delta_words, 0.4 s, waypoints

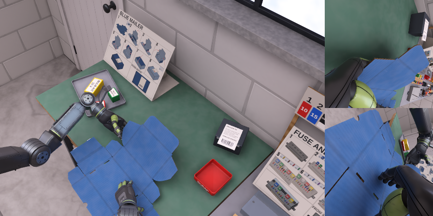R -116 1144 483, 36 87 34, -64 -3 77, 90, tips 14 -7 124, 21 99 125, 4 99 125, -12 99 122, -27 95 107. L -152 1058 730, 54 -3 -84, -53 -79 -31, 78, tips 15 -1 124, 22 -94 125, 4 -94 125, -12 -93 122, -27 -93 108. Base. Camera 2012, 0 77 64, 100 0 0

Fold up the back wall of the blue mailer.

R left 1 down 11 near 1 tipaway 3 tipright 4 close 15t505505501i503500500m500500500r500500500l499503498 L left 19 up 20 near 17 tipaway 8 cw 11 tipright 9 close 1t500500500i499503500m500501500r500500500l500498499 B500500500
